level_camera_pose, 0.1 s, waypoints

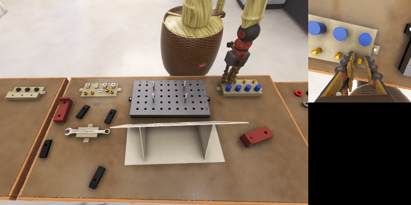R 369 659 622, 0 100 -1, -97 0 -23, 23. Base. Camera 709, -3 81 59, 100 4 0
R592665405500600499403500477023 B500500500

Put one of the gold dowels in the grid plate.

R592665405500600500403500476008
